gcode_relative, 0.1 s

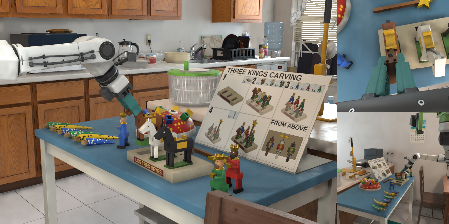R 760 282 166, 26 56 -79, 90 -43 0, 16. Base. Camera 1445 -720 403, -48 85 -20, 87 49 0

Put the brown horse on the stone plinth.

G91 G1 X0.0 Y-0.1 Z-2.0 A0.0 B0.0 C0.0 S0.0
